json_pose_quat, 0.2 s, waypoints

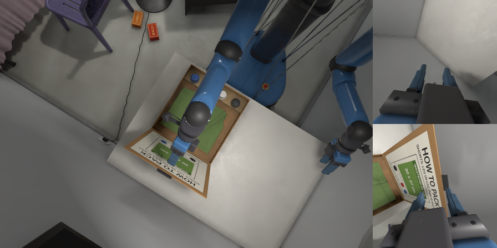R 776 -163 502, 66 3 -75, 76 -2 66, 55. L 513 380 348, 60 19 -78, -75 -22 -63, 44. Base. Camera 704 -166 1445, -4 -2 -100, -51 86 0
{"right": {"position": [0.776, -0.163, 0.502], "rotation": [0.234, 0.665, 0.660, 0.261], "gripper": 0.055}, "left": {"position": [0.513, 0.380, 0.348], "rotation": [0.271, -0.755, 0.564, -0.195], "gripper": 0.044}, "base": [0.000, 0.000, 0.000]}

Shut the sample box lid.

{"right": {"position": [0.819, -0.165, 0.504], "rotation": [0.244, 0.667, 0.658, 0.252]}, "left": {"rotation": [0.271, -0.752, 0.568, -0.196]}, "base": [0.001, 0.000, 0.000]}
